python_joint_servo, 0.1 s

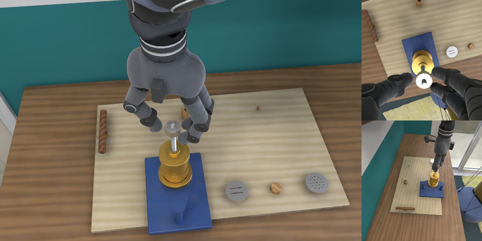R joints 144 13 -136 105 -49 43 -54, 741 -48 1065, 0 -1 -100, -65 -76 1, 31, tips 0 -27 177, 15 26 178, -15 26 178. Torso joints 549. Camera 424 88 1551, 53 -26 -81, -46 -89 -1
arm.servo_j([2.516, 0.231, -2.373, 1.830, -0.858, 0.746, -0.943])
arm.gripper.move(0.031)
arm.move_thumb(0.000, -0.027, 0.177)
arm.move_index(0.015, 0.026, 0.178)
arm.move_middle(-0.015, 0.026, 0.178)
torso.move(0.549)

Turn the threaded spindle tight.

arm.servo_j([2.555, 0.195, -2.439, 1.838, -0.762, 0.770, -1.375])
torso.move(0.548)
